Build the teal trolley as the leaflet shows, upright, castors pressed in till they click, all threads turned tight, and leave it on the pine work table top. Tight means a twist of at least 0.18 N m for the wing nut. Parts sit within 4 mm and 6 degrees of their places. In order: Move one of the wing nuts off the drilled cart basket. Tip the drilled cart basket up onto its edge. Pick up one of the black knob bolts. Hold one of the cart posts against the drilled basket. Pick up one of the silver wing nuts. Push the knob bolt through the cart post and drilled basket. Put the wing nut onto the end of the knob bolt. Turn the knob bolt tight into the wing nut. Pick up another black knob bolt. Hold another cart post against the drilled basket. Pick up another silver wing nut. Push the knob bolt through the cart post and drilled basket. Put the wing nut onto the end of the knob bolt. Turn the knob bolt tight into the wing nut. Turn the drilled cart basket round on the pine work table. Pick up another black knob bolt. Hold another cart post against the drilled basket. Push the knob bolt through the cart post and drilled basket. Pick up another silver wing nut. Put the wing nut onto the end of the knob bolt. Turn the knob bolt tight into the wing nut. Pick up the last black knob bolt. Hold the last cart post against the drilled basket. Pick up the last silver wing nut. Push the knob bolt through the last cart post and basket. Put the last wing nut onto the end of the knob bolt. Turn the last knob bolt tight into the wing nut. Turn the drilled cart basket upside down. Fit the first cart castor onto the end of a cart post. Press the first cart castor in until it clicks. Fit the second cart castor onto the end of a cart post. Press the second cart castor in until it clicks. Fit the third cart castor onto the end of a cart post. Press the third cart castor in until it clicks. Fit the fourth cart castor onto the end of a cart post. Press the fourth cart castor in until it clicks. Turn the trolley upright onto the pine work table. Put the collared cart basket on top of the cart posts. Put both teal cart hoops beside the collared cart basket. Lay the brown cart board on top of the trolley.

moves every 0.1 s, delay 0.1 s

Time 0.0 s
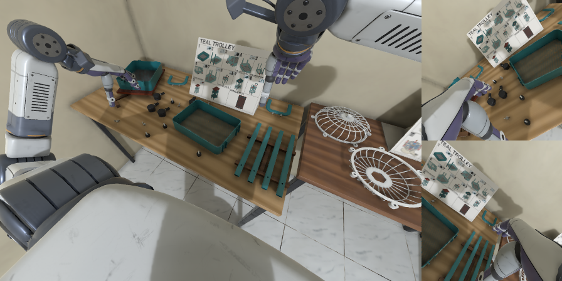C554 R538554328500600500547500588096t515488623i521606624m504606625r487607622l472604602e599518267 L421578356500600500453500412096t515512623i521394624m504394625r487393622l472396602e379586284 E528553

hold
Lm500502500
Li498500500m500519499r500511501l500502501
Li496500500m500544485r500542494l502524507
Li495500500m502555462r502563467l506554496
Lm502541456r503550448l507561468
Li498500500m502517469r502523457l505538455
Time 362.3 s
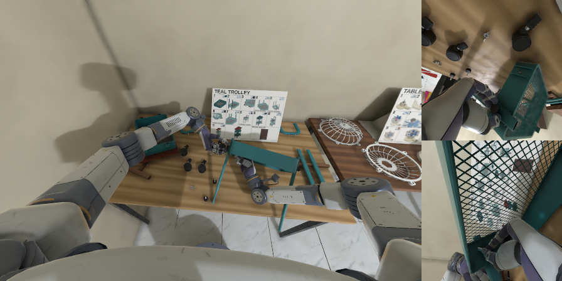C550 R528636346422455544536526590000t516539624i516552626m506545565r490542557l478542552e606598278 L518633350593500464517411542019t515470624i524436625m506437625r490460566l478461559e432588312 E505549

Lt500501500i500503500m500499500
Lt500499499i500499500m500501499
Lt500494499i500501500m500504499r500500499l501500499
Lt501491498i499502499m500505498r500500497l501500497
hold
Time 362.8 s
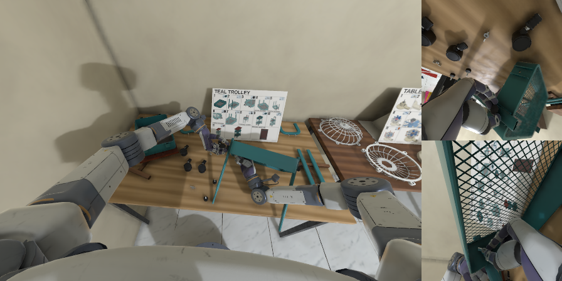C550 R528636346422455544536526590000t516538624i516552626m506545565r490542557l478542552e606598278 L518633350593500464517411542017t515469624i524437625m506438626r490460565l479461559e432588312 E505549

Li499504499m500505498r500500497
Lr500500497l500500498
Ll500500498
Lr500500497l501499498
L500501500504500498500r500500497l501499498
Rt501506498l501499501 L500501500515500494500
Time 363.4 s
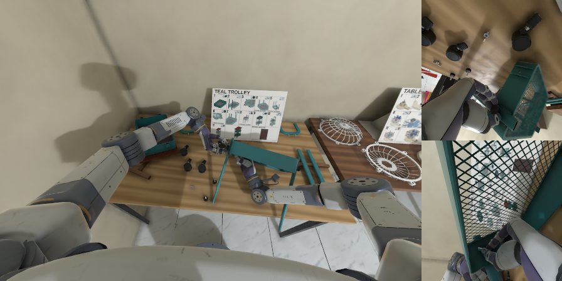C550 R528636346422455544536526590000t516538624i516552626m506545565r490542557l478542552e606598278 L518633350593500464517411542016t515468624i523437625m506438625r490460560l479460555e432588312 E505549

L500500500528500489500t500492498i500503499r500499498l500500498e466505490
L500500500539500485500
L500500500545500482500i500503499l500499498
L500500500548499481500t499490497i500504499r499499499l500499499
L501500500547499481500t499489497m500505498e475526470
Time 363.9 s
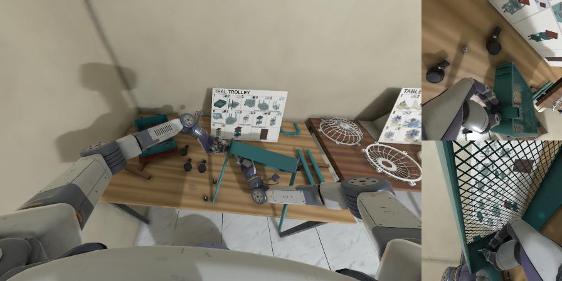C550 R528636346422455544536526590000t515539624i516553626m506545565r490542558l479541553e606598278 L518633350593500463495401487015t516469624i524438625m506439625r490459557l479459552e416593304 E505549

L500500500546499481500i499504499r500499499l500499499
L501500501546500481500r500499499
L501499501542500483500
L501500500539499484500
Ri502491497 L501500500538499485500
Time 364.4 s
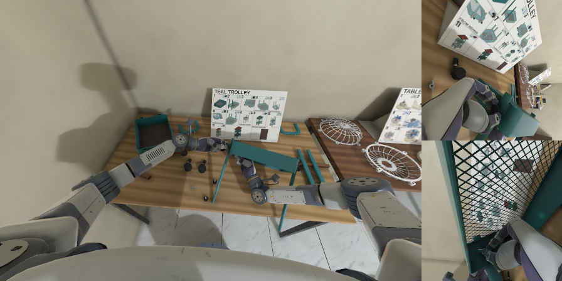C550 R528636346422455544536526590000t515539623i516553626m506545565r490542558l479541553e606598278 L518633350593500462466458416015t516468624i523438625m506439625r490458556l478458551e414617282 E505549

Rt503507498i502490496m500500499l500501499 L500500500539499484500
Rt503509498i502488496r500501499 L500500500538499484500
Rt503510497i502487495 L500501500534499486500
Rt503511496i502485494m500500499l500500499 L501500500527500489500
Rt503510497i502487495r499500499 L501499500515500494500t497490497r500499500
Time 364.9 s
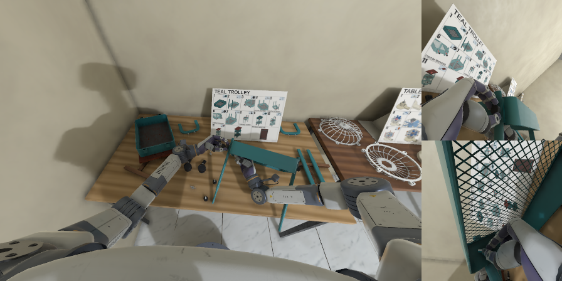C550 R528636346422455544536526590000t515540624i517553626m506545564r490543557l478542552e606598278 L517634350593500464465523409015t516468624i523438625m506439625r490458556l478458551e432628273 E505549

Rt503511496i502486494
L500499500
Rt503508497i501489496r500501499 Lt497492498i500503499m500504499
Rt504510496i503486495 Lt498496499i500501500m500502500
Lt500499500m500501500
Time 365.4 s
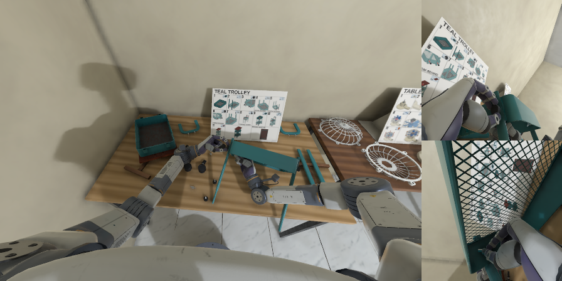C550 R528636346422455544536526590000t514540624i516553626m506545563r490543556l478541551e606598278 L518633350593500464466536413015t516469624i524438625m506439626r490457556l478458551e436628273 E505549

Rt503506498i501490497m500501499 L501500500497501501500t500501500i500498500m500499500
Rt502504499i499492497m500501500r500500501 L501500500486501505500t500503500i500496500m500496499
Rm500500501r500499501l501500501 L500499500474500510500t500503499i500495500
Ri501494498m500499502 L500500499466500514500i500498500
Rt502509497i500497499r500499501 L500500500463500515500t500501500e453478518
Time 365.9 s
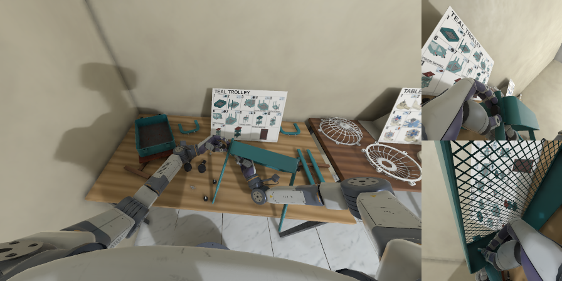C550 R528636346422455544536526590000t516537624i517550625m506545564r490543557l478541551e606598278 L518633350593500463463508407023t516473624i524434625m506435625r490457556l478458551e426626274 E505549

L500500500462500515500m500498500r500500503l500501501
L500500500461500515500i500499500m500498500r500501504l501502505
L500500500460500516500r500504505l500502504
L499500501457500517500r500502505l500502506
L499500501455500518500r500500504l500501504
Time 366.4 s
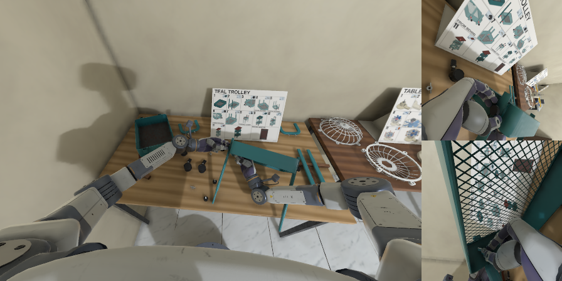C550 R528636346422455544536526590000t516538624i517551625m506544565r490542557l479541552e606598278 L518633350593499463470442424025t516473624i524433625m506433625r490459560l479460554e411610288 E505549

L499500501453500520500t499500500r500499503l501500504e511463536
L500500500452500520500r500500502
L501499501451500519500r500500502
L502499500453501518500
L502498499460501516500r500500501
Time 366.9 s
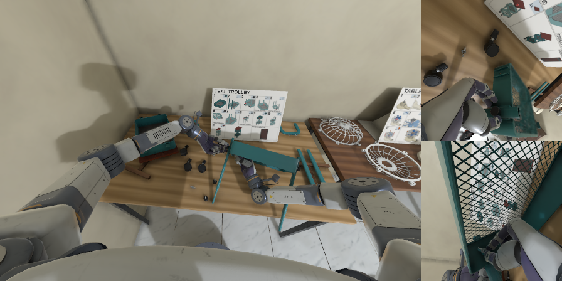C550 R528636346422455544536526590000t516538624i517551625m506544565r490542557l479541552e606598278 L517634351594500465500400499026t515474624i524433625m506433625r490460565l479461559e418593305 E505549

L502498499470501511500
L501499499483501505500
L501499499
hold
L501499500500500500500
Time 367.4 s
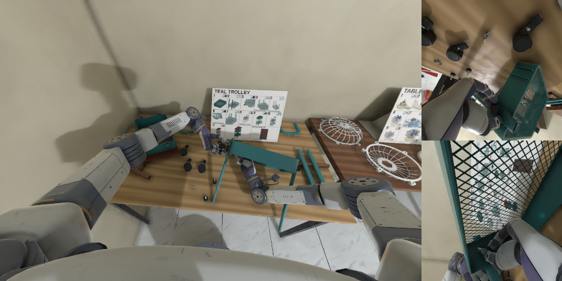C550 R528636346422455544536526590000t516538624i517551625m506544565r490542557l479541552e606598278 L517633351593500464517411543026t515474624i524433625m506433625r490460566l479461559e433589311 E505549

hold
hold
hold
Lt500495500i500504500m500504500
hold
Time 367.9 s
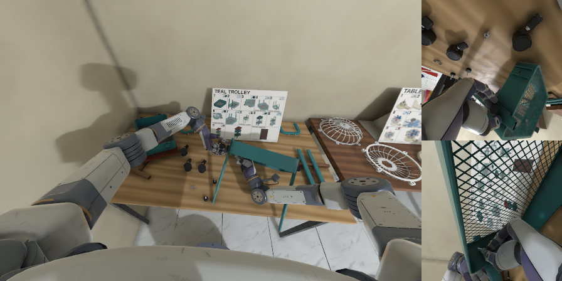C550 R528636346422455544536526590000t516538624i517551625m506544565r490542557l479541552e606598278 L518633351593500464517411543024t515473624i524434625m506434625r490460566l479461559e433589311 E505549

Lt500495500i500504500m500504500
Lt500496500i500504500m500505500
Lt500501500i500504500m500499500
Lt500501500i500504500m500499500
Lt501495499i499500500m500502499
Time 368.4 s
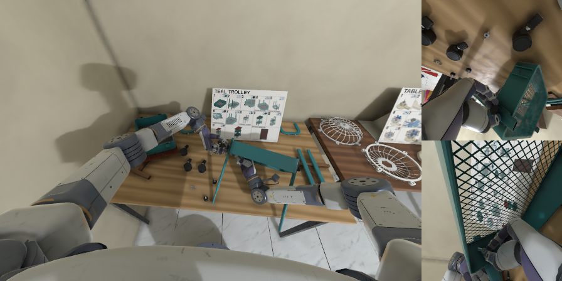C550 R528636346422455544536526590000t516538624i517551625m506544565r490542557l479541552e606598278 L518633351593500464517411543018t515470625i524439625m506436626r490460566l479461559e433589311 E505549

L500500499t501490498i499502499m500505499r500500497l500500498
Lt501492498
Lt500493498i500504499r500500497l500500497
Lt500492498m500504498r500500497
Ll501500498
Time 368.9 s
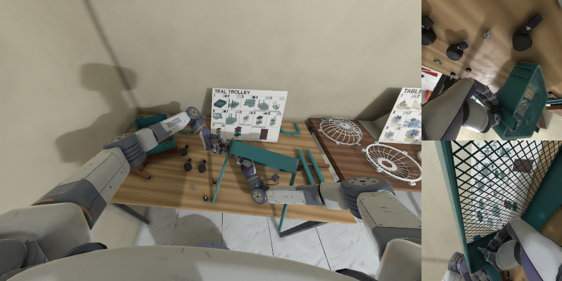C550 R528636346422455544536526590000t516538624i517551626m506544565r490542557l479541552e606598278 L518633350593500464517411543016t515468624i524439625m506437626r490460563l479460557e433590311 E505549

L500500500503500499500r500500497l501499498
L500500500513500495500e483500497
L500500500525500490500r500500497l500500498
L500501500537500485500
L500501500545500482500r499499498l500500498
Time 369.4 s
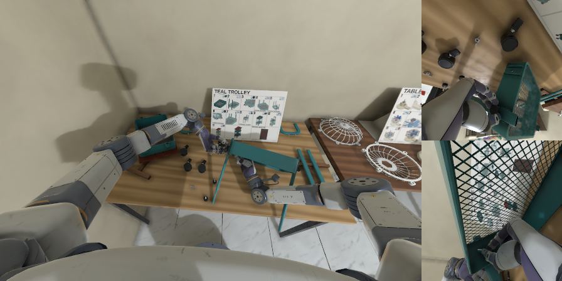C550 R528636346422455544536526590000t515538624i517552626m506544565r490542557l479541552e606598278 L518633350593500464507402518015t515468625i524439625m506438625r491460559l479460554e426590309 E505549

L499500499548500481500t499490497i499504498l500499498e463520473
Rt502507498i501495498m500500501l500500501 L500500500549500481500t499489496m500505498r499499499
L500500500547499481500r500499499l500499499
L500500500546499481500t499489497r500499499l500499499
Ri501494498 L500500500543499483500r500499499
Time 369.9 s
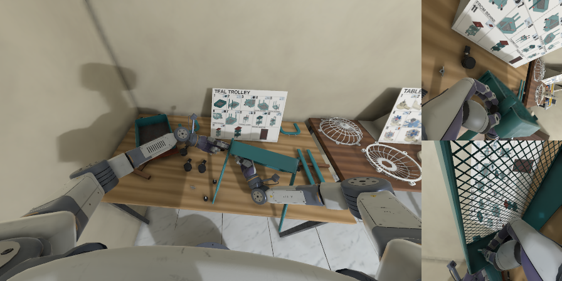C550 R528636346422455544536526590000t515538624i517552626m506544565r490542558l478541553e606598278 L518633350593499463474427436014t516468624i524439625m506438625r490458557l478459552e410603294 E505549

Rt502509497i501493497m500500499l500500499 L500501501540499484500
Rt502511497i501491497m500500498r500501499 L500501501539499484500
Rt503512496i502490496 L500501501539499484500
Rt503513496i502489496r500501499 L500501501538499484500
Rt503514495i502487495m500501499 L500501501535499485500
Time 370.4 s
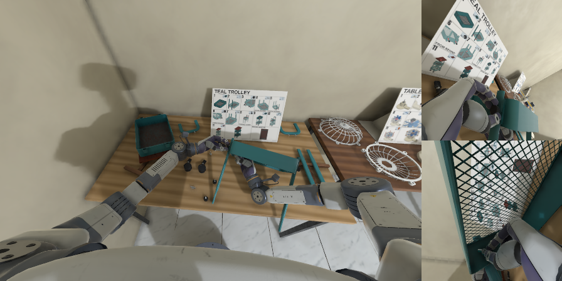C550 R528636346422455544536526590000t515539624i517551626m506544564r490543557l478541552e606598278 L518633350593501463463499407015t516468624i524439625m506438625r490458556l478458551e422624276 E505549

Rr500500499 L500500501529499487500t497488496r500499499
Rl500501499 L500500500517500492500
Rt504514495 L500500501506500497500
hold
Rt504508497i502490496
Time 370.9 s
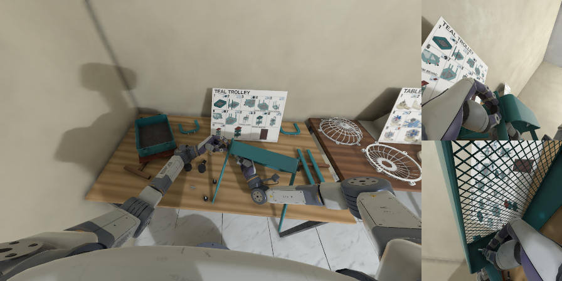C550 R528636346422455544536526590000t515540624i516553626m506545563r490543556l478542551e606598278 L518633350593500464466537413015t517468624i524439625m506439625r490457556l478458551e437628273 E505549

Rt503510496i502488495 Lt497491498i500503500m500503499
Rt503512496i502486495 Lt499497499i500501500m500501500
Ri502485494 L500500501498501501500t500501500i500499500m500499500
Rt503510496i502487495 L501500501487501505500t500503500i500497500m500497500
Rt503506498i501492497 L501500500475501509500t500503500i500496500m500496500e471496500
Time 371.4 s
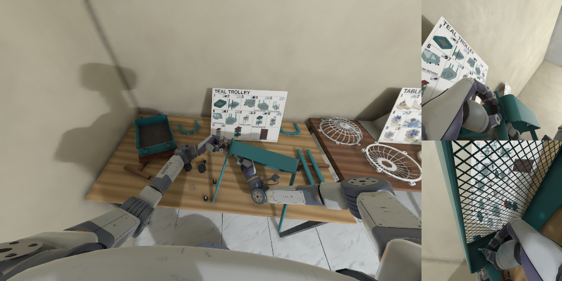C550 R528636346422455544536526590000t515540624i516552626m506545563r490543556l478542551e606598278 L518633351593500463465528411019t517471625i524438625m506437625r490457556l478458551e435628273 E505549

Rt503505498i501494498m500499501r500500501l501499501 L500500499468500513500i500497500
L500499500463500515500t500502500m500498500r500500501e451477518
Rm500499502 L500499500461500515500t499501500i500499500r500502504l500501503
Rr500500501l501500501 L500500500461500516500i500498500m500499500r500501504
L500500500460500516500r500503504l501502506
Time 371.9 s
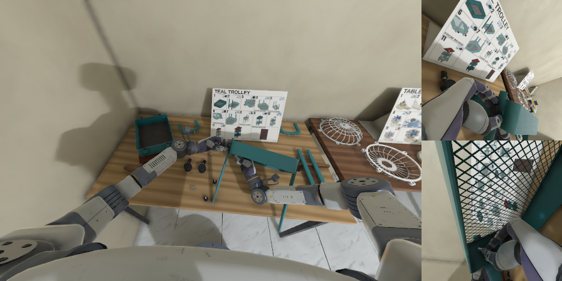C550 R528636346422455544536526590000t515539624i516553626m506544565r490543557l478541552e606598278 L518633350593500463466458416024t516473625i524435625m506434625r490459559l478459553e413615284 E505549

L499500500457500517500t499500500m500499500r500501505
L499501501454500519500l500500503
L499500502452500520500r500499503l500500502
L501499501451501520500i500499501r500500502e524468534
L501500500450501520500r500500502
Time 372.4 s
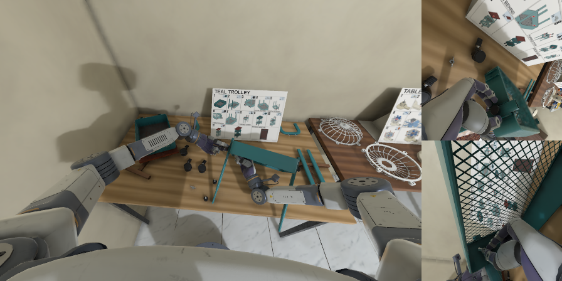C550 R528636346422455544536526590000t515539624i516553626m506544565r490543558l479541552e606598278 L518634350593500464489405472026t516473625i524433625m506433625r490459564l478460558e411598299 E505549

L502499500452501519500l500500501
L502498499458501517500r500500501
L502498499467501513500
L502498498480501507500
Ll501501500
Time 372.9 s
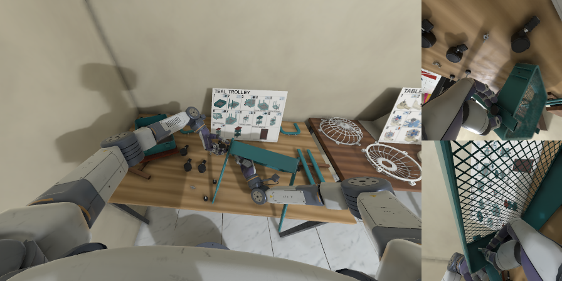C550 R528636346422455544536526590000t515539624i516553626m506544565r490543558l479541552e606598278 L517633351593501464519413545026t515473625i524432626m506433625r490460566l478460559e434588312 E505549

hold
hold
Lt500494500i500506500m500504500
Li500507500
L500501500i500507499m500505500
